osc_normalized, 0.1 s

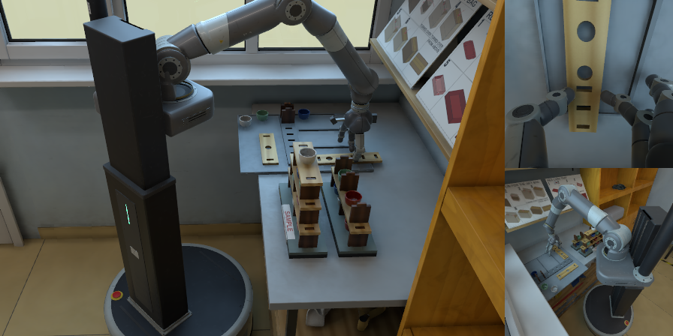R 591 -349 43, 1 -2 -100, 67 74 -1, 40, tips 0 -34 175, 30 95 176, 0 29 176, -30 106 172. Base. Camera -738 -1117 1015, 59 57 -58, 70 -71 1

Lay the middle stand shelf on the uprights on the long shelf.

[0.000, -0.001, 0.040, 0.001, -0.001, -0.041, 0.35, 0.000, -0.017, 0.000, 0.000, 0.052, -0.026, 0.000, 0.026, -0.001, 0.000, 0.033, -0.026, 0.000, 0.000, 0.000]
